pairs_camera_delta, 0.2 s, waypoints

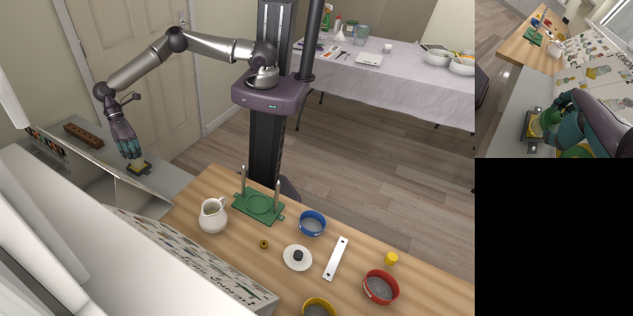R -401 -29 1061, 0 75 66, 59 53 -61, 45, tips 15 19 124, 21 79 126, 4 80 125, -13 74 121, -28 76 109. Base. Camera 771, 0 -75 -66

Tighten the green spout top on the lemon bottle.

position x=+0 y=+1 z=-1 rotation rx=+0.1 ry=+16.2 rz=+14.1 grip=-15 thumb thumb_x=+3 thumb_y=+33 thumb_z=-10 index index_x=+0 index_y=-22 index_z=-5 middle middle_x=+0 middle_y=-14 middle_z=-3 ring ring_x=+0 ring_y=-3 ring_z=+0 little little_x=+0 little_y=-3 little_z=+0 | base forward=+0 left=+0 turn_left=+0.0
